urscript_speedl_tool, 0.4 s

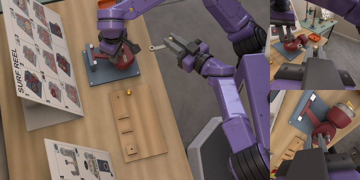R -95 1231 696, 0 100 0, 45 0 89, 21. L 84 1175 718, -69 17 70, 71 0 70, 16. Base. Camera 1321, -2 91 42, 100 3 0

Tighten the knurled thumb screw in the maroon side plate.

speedl(in_tool([-0.003, -0.001, 0.001, 0.00, 0.00, -0.01]), a=5) # right
rq_move(255) # right
speedl(in_tool([0.000, 0.000, 0.000, 0.00, 0.00, 0.00]), a=5) # left
rq_move(255) # left
set_base([0.000, 0.000, 0.000])
